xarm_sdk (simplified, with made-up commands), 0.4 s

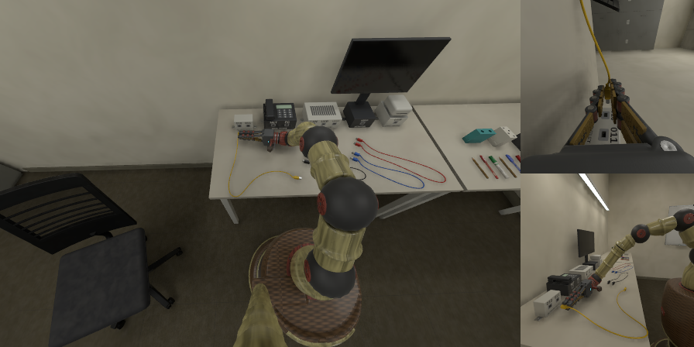R 702 270 48, 16 98 -7, -1 7 100, 12. Base. Camera 46 190 805, 48 -2 -88, -3 -100 0
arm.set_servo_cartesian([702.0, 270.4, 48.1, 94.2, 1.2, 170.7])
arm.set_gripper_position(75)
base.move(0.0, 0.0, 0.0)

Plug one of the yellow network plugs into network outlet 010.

arm.set_servo_cartesian([716.3, 269.6, 45.9, 93.4, 1.1, 171.2])
arm.set_gripper_position(0)
base.move(-0.1, 0.2, 0.0)
